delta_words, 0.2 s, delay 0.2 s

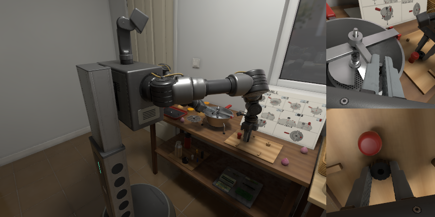R 499 591 851, 0 100 0, 78 0 62, 28. L 322 468 1003, 91 42 4, 4 0 -100, 6. Base. Camera 623, -1 41 91, 100 2 0

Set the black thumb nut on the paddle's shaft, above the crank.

R left 7 up 66 away 11 ccw 10 close 11 L right 0 tipaway 0 close 6 B500500500
